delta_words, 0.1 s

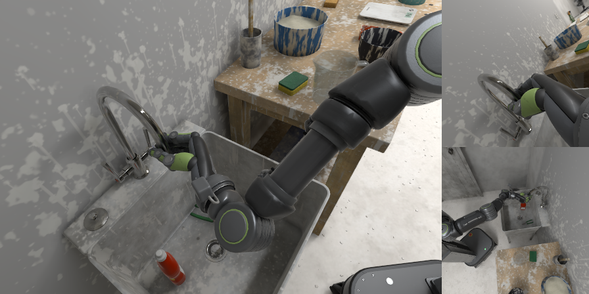R -143 345 299, -96 8 28, 28 0 96, 8, tips 16 39 113, 24 67 113, 7 59 114, -11 63 111, -28 59 99. Camera 798, -7 76 65, 100 9 0

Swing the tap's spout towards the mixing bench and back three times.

R right 4 up 1 near 3 tipaway 0t500499499i500501500m500501499r500502499l500504500
